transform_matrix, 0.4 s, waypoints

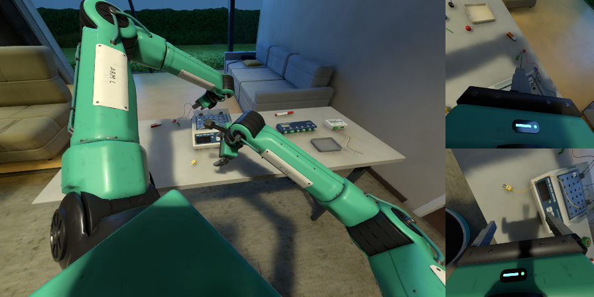R 417 361 123, 6 61 -79, 71 53 47, 110. L 528 626 172, -20 78 -59, 95 30 7, 0. Camera 116 60 513, 54 50 -67, 68 -74 0
right matrix: -0.706 0.706 0.063 0.417 0.589 0.534 0.607 0.361 0.394 0.465 -0.793 0.123; gripper: 0.110
left matrix: -0.233 0.951 -0.201 0.528 0.547 0.299 0.782 0.626 0.804 0.072 -0.590 0.172; gripper: 0.000

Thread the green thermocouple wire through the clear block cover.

right matrix: -0.706 0.705 0.064 0.417 0.589 0.534 0.606 0.360 0.394 0.466 -0.793 0.123
left matrix: -0.233 0.951 -0.201 0.530 0.547 0.299 0.782 0.625 0.804 0.073 -0.590 0.169
